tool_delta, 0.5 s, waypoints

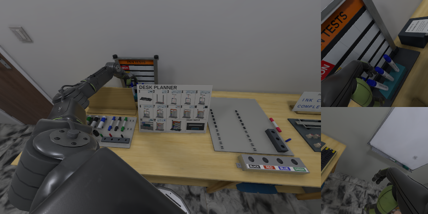R 788 240 -89, 0 100 -1, 93 -1 -36, 62, tips 15 9 124, 24 85 126, 7 85 125, -10 40 66, -22 39 60. L -206 529 678, 0 100 -2, -46 -2 -89, 62, tips 15 -8 125, 24 -85 126, 6 -85 126, -10 -40 66, -21 -39 59. Base. Head 34 48. Camera 655, 0 74 67, 100 0 0

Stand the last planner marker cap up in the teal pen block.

R500500500500500500501t500500500i500500500m500500500l500500500 L500501461500500500501t500500500i501500500m500499500r500500500l500500500 B500500500
